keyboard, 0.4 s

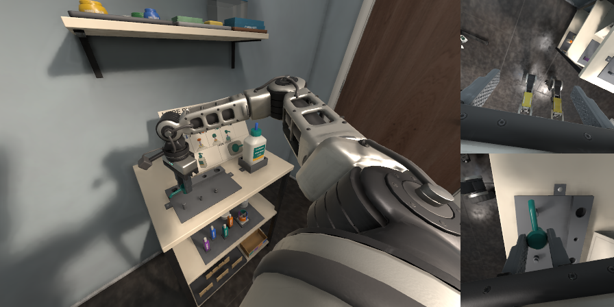R -148 366 357, 0 100 0, -76 0 65, 30. L -421 137 92, 0 100 0, 65 0 76, 110. Base. Head -49 34. Camera 470, 0 55 83, 100 0 0

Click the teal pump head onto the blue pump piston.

R> d55 r54 w52 q43 x10
